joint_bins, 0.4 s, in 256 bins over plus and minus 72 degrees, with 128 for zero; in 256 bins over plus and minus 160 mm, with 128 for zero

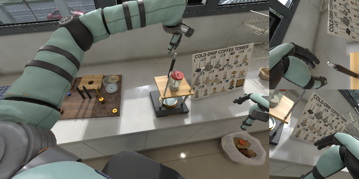R joints 64 84 -44 143 95 -99 107, 398 -228 1053, 0 1 -100, 100 0 0, 81, tips 13 -10 103, 18 89 104, 3 90 105. L joints 101 42 -69 82 96 -90 73, 602 46 1129, 3 7 -100, -96 27 -1, 30, tips 13 -18 105, 20 -60 106, 5 -61 106. Torso joints 262. Base. Head 22 45. Camera 123 28 1384, 58 27 -77, 37 -93 -4

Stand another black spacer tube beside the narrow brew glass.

127 128 128 128 128 129 128 255 128 128 128 128 128 128 128 128 128 121 149 122 149 124 125 153 94 128 128 128 128 128 128 128 128 128 128 128 128 128 128 128
